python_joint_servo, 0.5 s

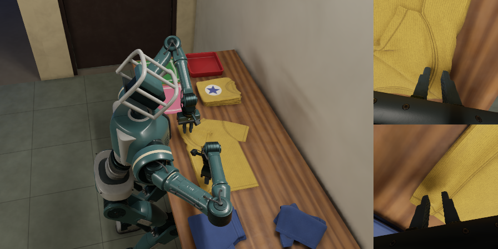R joints 98 58 -95 139 -87 88 -64, 296 -190 53, 0 -1 -100, 57 82 0, 23. L joints 125 37 -124 138 -79 63 0, 288 134 47, 0 0 -100, -100 0 0, 21. Torso joints 254. Base. Camera -114 -1090 1384, 22 67 -71, 96 -26 5
right.servo_j([1.707, 1.015, -1.664, 2.433, -1.511, 1.536, -1.120])
right.gripper.move(0.023)
left.servo_j([2.178, 0.652, -2.160, 2.409, -1.373, 1.104, -0.004])
left.gripper.move(0.021)
torso.move(0.254)
base.move(0.000, 0.000, 0.000)

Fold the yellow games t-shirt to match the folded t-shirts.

right.servo_j([1.765, 1.000, -1.668, 2.252, -1.450, 1.562, -1.010])
right.gripper.move(0.026)
left.servo_j([2.173, 0.637, -2.125, 2.167, -1.252, 1.190, -0.237])
left.gripper.move(0.025)
torso.move(0.253)
